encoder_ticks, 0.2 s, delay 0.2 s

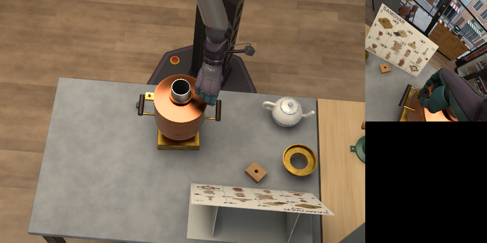R joints -5 53 23 122 31 -35 -33, 450 191 1062, -1 1 -100, 97 26 -1, 10, tips 14 29 124, 16 64 125, 7 44 70, -10 40 62, -21 39 56. Torso joints 975. Base. Camera 1236 417 2571, -40 -16 -90, -44 90 3
1990,2655,2315,3433,2397,1646,1671,10,14,29,124,16,64,125,7,44,70,-10,40,62,-21,39,56,975,0,0,2048

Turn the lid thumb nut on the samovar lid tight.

1837,2695,2345,3286,3084,1403,1748,0,17,45,120,17,52,121,7,44,66,-10,41,58,-21,40,53,974,0,0,2048
